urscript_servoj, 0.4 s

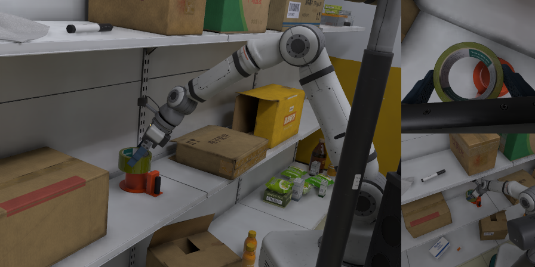R joints -52 27 102 34 23 129, 422 533 128, 15 53 -83, 96 -26 0, 97. Torso joints 289. Camera -786 656 610, 92 -24 -31, -22 -97 11
servoj([-0.8994, 0.4782, 1.7746, 0.5881, 0.4025, 2.2471])
rq_move(30)
set_torso([0.289])

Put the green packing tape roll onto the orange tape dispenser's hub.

servoj([-0.8160, 0.5406, 1.7019, 0.5944, 0.4164, 2.2274])
rq_move(45)
